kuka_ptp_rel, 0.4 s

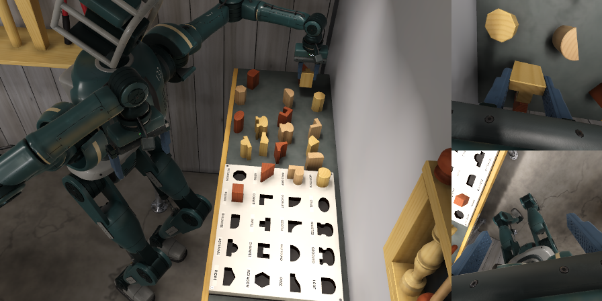R joints 148 54 -102 115 -43 108 -95, 290 -218 367, 0 0 -100, -35 -94 0, 110. L joints 84 89 -81 86 90 -92 -69, 375 572 106, 1 0 -100, -92 -40 -1, 43. Torso joints 348. Base. Camera 783 -690 1124, -34 58 -74, 86 51 1

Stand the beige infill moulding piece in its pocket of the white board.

R: PTP_REL {A1 0.00, A2 0.12, A3 -0.15, A4 0.27, A5 -0.08, A6 -0.20, A7 0.02}
L: PTP_REL {A1 10.15, A2 -5.34, A3 -5.45, A4 10.18, A5 1.76, A6 -4.61, A7 29.44}
L: GRIP(30.1)
SET_torso({t1 1.5})
